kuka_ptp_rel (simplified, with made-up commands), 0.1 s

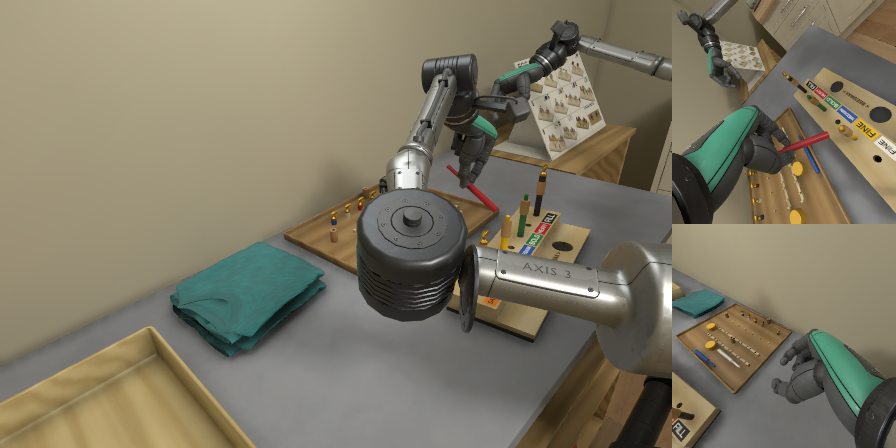R joints 113 63 -85 64 129 -76 -8, 609 -343 193, -20 54 -82, 94 34 0, 13, tips 15 27 124, 16 67 125, 6 43 74, -10 40 66, -21 39 60. L joints 110 37 -75 102 105 -70 -25, 495 -7 175, 15 1 -99, -1 100 1, 1, tips 15 -34 124, 16 -56 126, 7 -45 67, -10 -42 59, -21 -40 54. Torso joints 152. Base. Camera 121 638 489, 66 -58 -48, -68 -73 -7

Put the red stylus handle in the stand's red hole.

R: PTP_REL {A1 -0.18, A2 0.00, A3 -0.05, A4 0.00, A5 0.04, A6 0.11, A7 -0.09}
L: PTP_REL {A1 1.50, A2 -0.60, A3 -1.03, A4 3.41, A5 -4.77, A6 2.05, A7 4.32}
L: GRIP(0.0)
L: SET_ring({ring_x 0.9, ring_y 1.1, ring_z 0.4})
SET_torso({t1 0.9})
